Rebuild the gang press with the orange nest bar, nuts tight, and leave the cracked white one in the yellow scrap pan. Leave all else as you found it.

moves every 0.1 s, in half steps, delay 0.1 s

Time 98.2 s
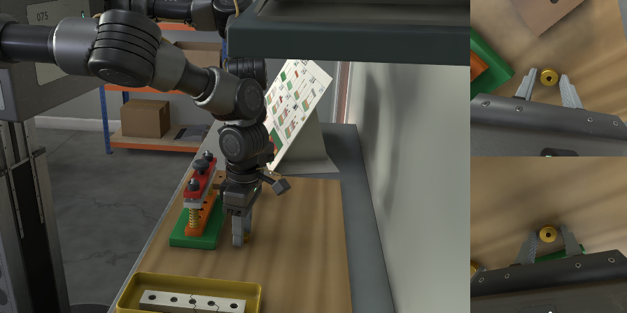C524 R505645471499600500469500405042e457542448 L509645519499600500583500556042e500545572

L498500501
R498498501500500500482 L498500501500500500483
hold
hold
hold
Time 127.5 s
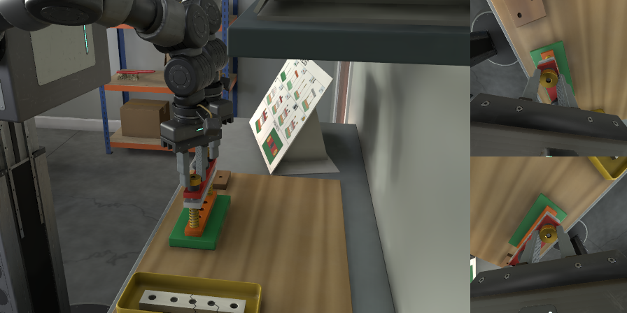C524 R480611470500600500413500450029e443516428 L485611504499600500561500421029e488511559

R499500498500622500500 L498498501499622498500
R499500498500620500500e499514493 L500498500500620500500e479472489
R499500498500620500500e500502500 L500498500500620500500
R499500498500622500500e500494503 L500498500499622498500e490488495
R498500501500622500500 L500498500499622498500e504504502
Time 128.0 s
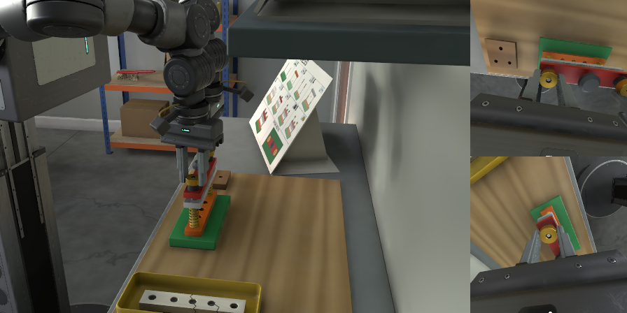C524 R480611470500600500418500557030e443519427 L485611504500600500455500411030e484505557

R500500503500614500500 L500500500500614500500
R501500502500572500500 L500500500500572500500
hold
L498500501500504500500
R498500501500502500500
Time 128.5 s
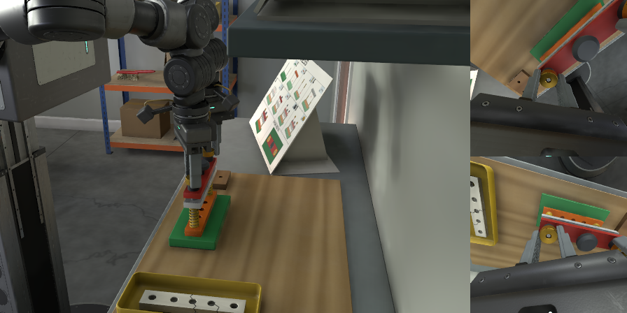C524 R480611470500600500469500595029e443521427 L485611504500600500410500456029e483505556

hold
hold
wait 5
R500500500500454500510 L498500501500456500510
R500500500500408500508e498480507 L498500501500408500508
R500498500500390500500 L498500501498388501500
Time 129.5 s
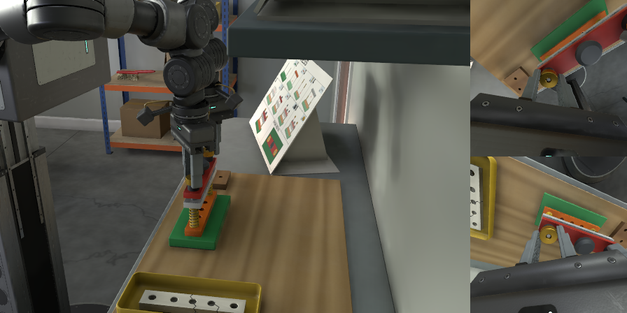C524 R480611470500600500440500580030e443519427 L485611504500600500428500430030e485507557

R500498500500388500500 L498500501500388500500
R500500500500386500500 L500500500500386500500
R499500498500386500500e499478511 L500500500500386500500
R499500498500388500500 L500500500500388500500
R498498501500402500463 L500500500500402500463e508518503
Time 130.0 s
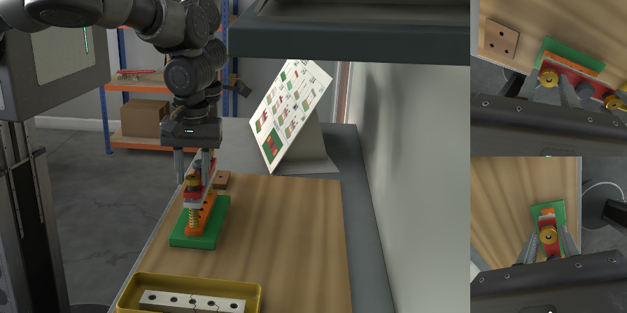C524 R480611470500600500401500489037e443514429 L485611504500600500524500403037e490515560

R500498503500480500500 L500500500500480500500
R498498501500564500500 L498500501500564500500
R498498501500606500500 L498500501500606500500
R500498500500614500500e502514493 L498500501502614499500e482472489
R500498500500614500500 L498498501502614499500
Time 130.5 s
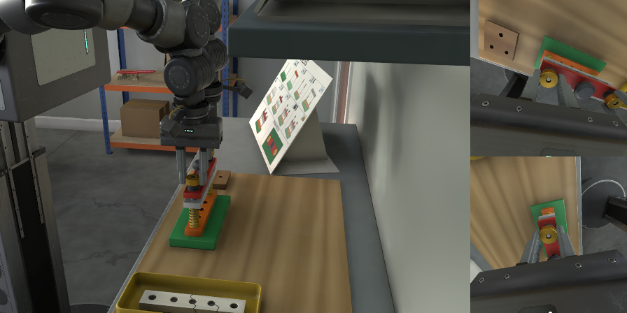C524 R480611470500600500402500522029e443516428 L485612504500600500492500400030e489513560

R500498500500612500500 L498498501500612500500
R498498501500588500500 L498498501498590501500
R498500501500566500500 L500498500500566500500
R498500501500548500500e500502500 L500498500500548500500e489484494
R497500500500538500500 L498498501500538500500
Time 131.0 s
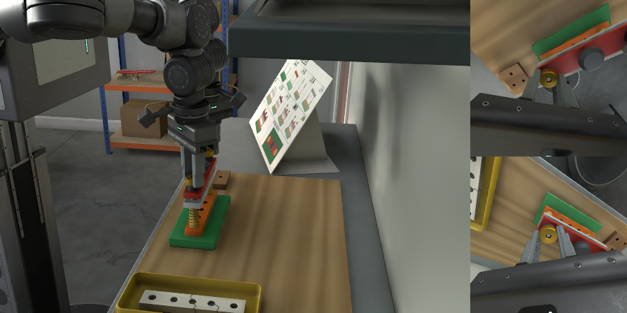C524 R480611470500600500448500585029e443520427 L485612504500600500422500437029e486508558

R498500501500524500500 L498498501500522500500
hold
R500500500
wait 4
L500496497
hold
hold
L500500500500500500500
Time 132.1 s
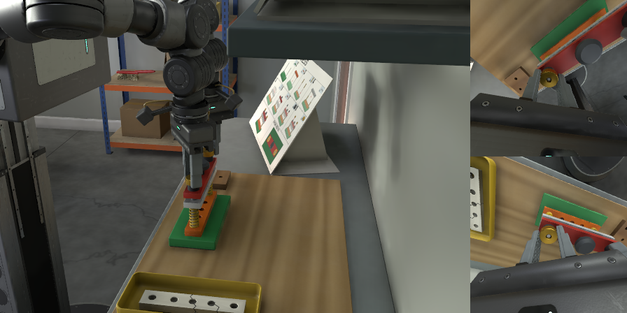C524 R480611470500600500460500592029e443520426 L485612505500600501415500447029e484506557

hold
hold
hold
R500500500500502500531 L500500500500500500531
hold
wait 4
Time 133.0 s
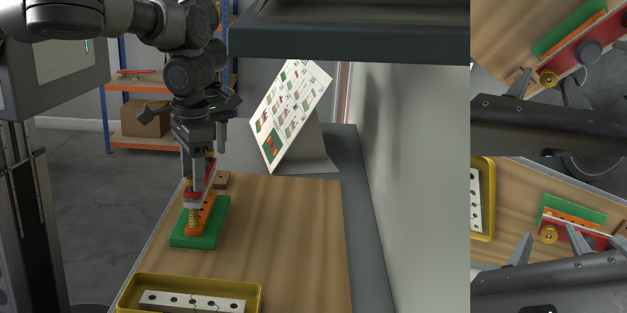C524 R480611470500600500461500592060e443520427 L485612505500600501415500447060e484506557

R498496501 L500496500
R498488501e497486503 L499486498500502500500
R499472498e492466507 L498470501
R497450497e485448508 L497450505
R491434487e473446494 L496434520499500498500
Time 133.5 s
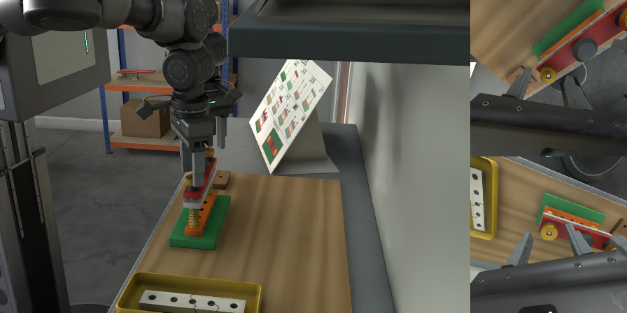C524 R480607469500600500461500592060e442516427 L485607505500600501414500448060e484504557

R478426463e456450475 L490426543
R464434441500500500540e440452459 L484432567500500500540
R455450425500500500540e429450456 L480448584500500500540
R453468422500500503540e429464453 L480466589500500500540
R459486432500500503533 L482486580501500502540
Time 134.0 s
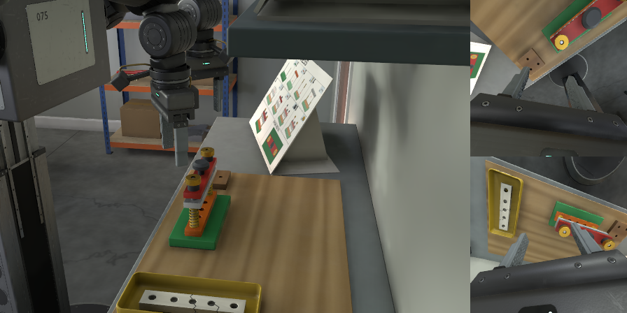C524 R471590453500600500461500592092e425501417 L481590523501600499414501448081e483488578

R473498452 L489498557501500502529
R489502472 L497502530
R496500490500500500500 L499502511
hold
hold
